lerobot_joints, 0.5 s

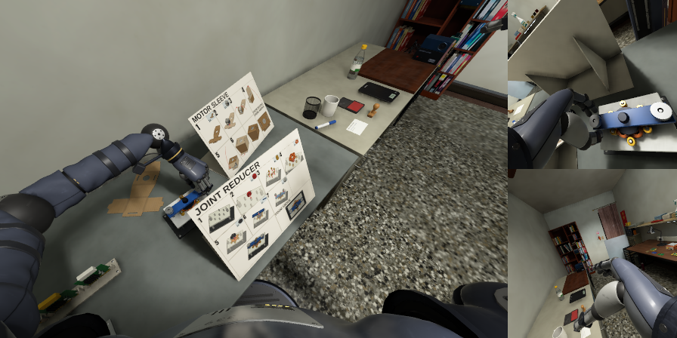R joints 44 88 -4 131 36 -92 120, 470 -468 584, 91 -5 -40, 8 -95 31, 96, tips 15 -12 123, 21 106 124, 4 106 125, -13 107 122, -28 104 102. L joints 59 43 -70 84 105 -80 -83, 486 171 101, 0 0 -100, 45 89 0, 34, tips 15 -22 124, 24 -71 126, 6 -71 126, -10 -41 64, -22 -40 58. Torso joints 672. Base. Camera 126 -5 655, 62 -4 -79, -6 -100 0
{"right_j1.pos": 44.2, "right_j2.pos": 87.6, "right_j3.pos": -4.0, "right_j4.pos": 131.5, "right_j5.pos": 35.6, "right_j6.pos": -92.4, "right_j7.pos": 120.2, "right_grip.pos": 100, "right_thumb_x.pos": 14.9, "right_thumb_y.pos": -12.0, "right_thumb_z.pos": 123.1, "right_index_x.pos": 21.1, "right_index_y.pos": 105.7, "right_index_z.pos": 124.2, "right_middle_x.pos": 3.9, "right_middle_y.pos": 106.3, "right_middle_z.pos": 125.3, "right_ring_x.pos": -12.5, "right_ring_y.pos": 106.7, "right_ring_z.pos": 121.6, "right_little_x.pos": -28.2, "right_little_y.pos": 104.4, "right_little_z.pos": 102.2, "left_j1.pos": 59.1, "left_j2.pos": 42.6, "left_j3.pos": -69.8, "left_j4.pos": 84.4, "left_j5.pos": 104.7, "left_j6.pos": -80.1, "left_j7.pos": -82.8, "left_grip.pos": 35, "left_thumb_x.pos": 14.6, "left_thumb_y.pos": -22.3, "left_thumb_z.pos": 124.1, "left_index_x.pos": 23.7, "left_index_y.pos": -70.8, "left_index_z.pos": 125.5, "left_middle_x.pos": 6.1, "left_middle_y.pos": -71.0, "left_middle_z.pos": 125.5, "left_ring_x.pos": -9.9, "left_ring_y.pos": -40.8, "left_ring_z.pos": 63.6, "left_little_x.pos": -21.7, "left_little_y.pos": -39.8, "left_little_z.pos": 58.2, "t1.pos": 672.0, "forward.pos": 0.0, "left.pos": 0.0, "turn_left.pos": 0.0}

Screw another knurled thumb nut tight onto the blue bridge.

{"right_j1.pos": 44.2, "right_j2.pos": 87.7, "right_j3.pos": -4.0, "right_j4.pos": 131.5, "right_j5.pos": 35.6, "right_j6.pos": -92.3, "right_j7.pos": 120.3, "right_grip.pos": 100, "right_thumb_x.pos": 14.9, "right_thumb_y.pos": -12.0, "right_thumb_z.pos": 123.1, "right_index_x.pos": 21.1, "right_index_y.pos": 105.6, "right_index_z.pos": 124.3, "right_middle_x.pos": 3.9, "right_middle_y.pos": 106.3, "right_middle_z.pos": 125.3, "right_ring_x.pos": -12.6, "right_ring_y.pos": 106.7, "right_ring_z.pos": 121.6, "right_little_x.pos": -28.2, "right_little_y.pos": 104.3, "right_little_z.pos": 102.2, "left_j1.pos": 56.4, "left_j2.pos": 49.2, "left_j3.pos": -69.5, "left_j4.pos": 92.9, "left_j5.pos": 101.3, "left_j6.pos": -65.7, "left_j7.pos": -63.7, "left_grip.pos": 35, "left_thumb_x.pos": 14.8, "left_thumb_y.pos": -21.8, "left_thumb_z.pos": 124.4, "left_index_x.pos": 23.7, "left_index_y.pos": -70.2, "left_index_z.pos": 125.6, "left_middle_x.pos": 5.5, "left_middle_y.pos": -70.6, "left_middle_z.pos": 125.6, "left_ring_x.pos": -9.9, "left_ring_y.pos": -40.8, "left_ring_z.pos": 65.7, "left_little_x.pos": -20.8, "left_little_y.pos": -38.8, "left_little_z.pos": 59.8, "t1.pos": 672.0, "forward.pos": 0.0, "left.pos": 0.0, "turn_left.pos": 0.0}
